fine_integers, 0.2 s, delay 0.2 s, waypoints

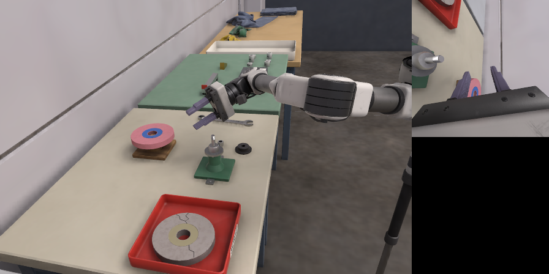R 860 -14 1030, 79 51 -34, 28 19 94, 46. Base. Camera 699 854 1467, 13 -86 -50, -99 -11 -7
85965,-1371,102995,10372,19336,13526,4595,0,0,0

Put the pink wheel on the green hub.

88649,-10914,100495,10181,18584,13996,4595,6,-3,1
